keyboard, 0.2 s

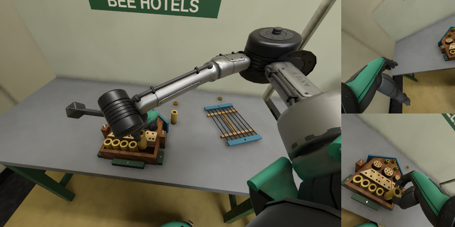R -82 353 271, -2 100 2, 11 -1 99, 23, tips 15 29 124, 24 67 125, 6 67 125, -10 43 56, -22 42 51. L -466 115 83, 0 100 0, 32 0 -95, 96, tips 15 12 123, 21 -106 124, 4 -106 125, -13 -107 122, -28 -104 102. Base. Head -28 39. Camera 511, 3 69 72, 100 -4 0

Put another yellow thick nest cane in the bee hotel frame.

R> a3 f10 x15
